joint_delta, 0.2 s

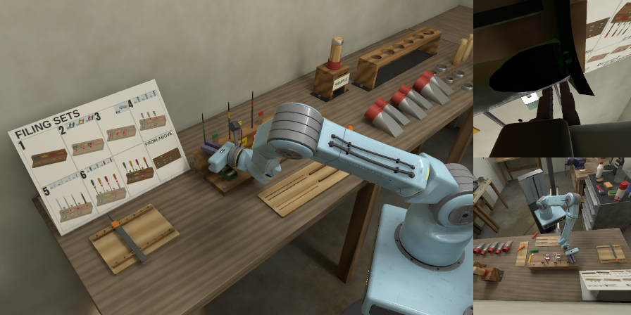R joints -24 61 -38 113 35 -84 -126, 713 -59 102, 99 -16 0, 16 99 0, 11. Torso joints 479. Camera 260 765 819, 31 -71 -63, -92 -39 -1

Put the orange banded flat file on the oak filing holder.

R494491500522506484506500
